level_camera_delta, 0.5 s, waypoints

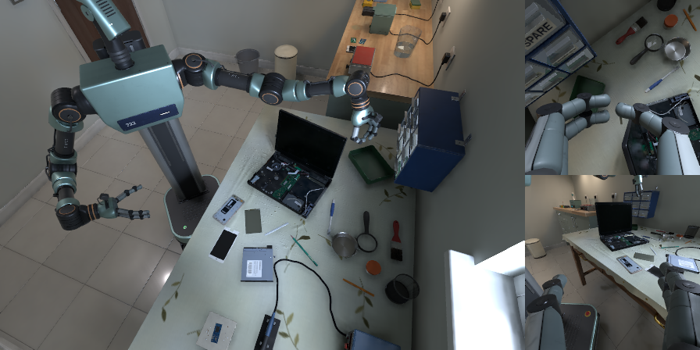R -519 854 524, 86 28 44, 47 -5 -88, 126, tips 0 -75 146, 12 74 147, -12 74 147. L 369 744 706, 31 92 -24, -83 14 -54, 6, tips 0 12 130, 12 -11 130, -12 -11 130. Camera 1804, -4 80 60, 100 5 0

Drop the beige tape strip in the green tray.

R500500500t500500500m500500500 L573521593493476473499t500499500i500500501m500500501
